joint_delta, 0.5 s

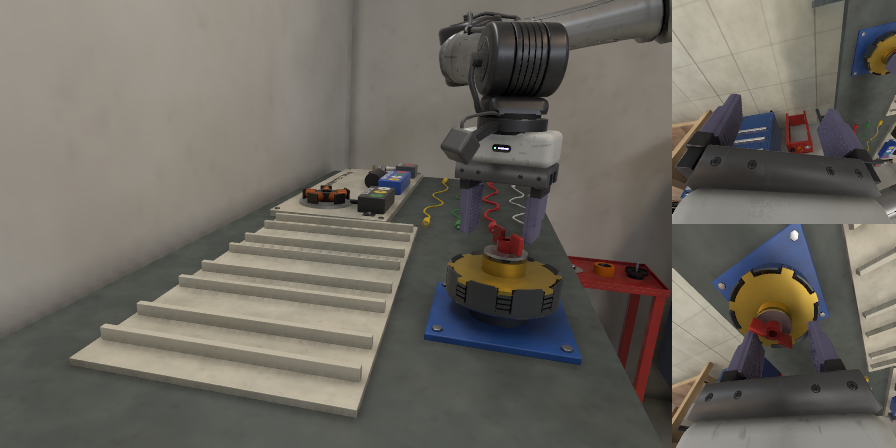R joints 61 62 -72 102 76 -86 33, 493 -377 110, -1 0 -100, 9 -100 0, 56. L joints 98 10 -82 98 100 -98 89, 445 -50 341, 0 0 -100, 0 -100 0, 94. Torso joints 305. Base. Camera 1004 -195 249, -75 -61 -27, -64 77 2

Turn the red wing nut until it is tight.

R527448500379500493292501 L500499500499500500499500 B500500500
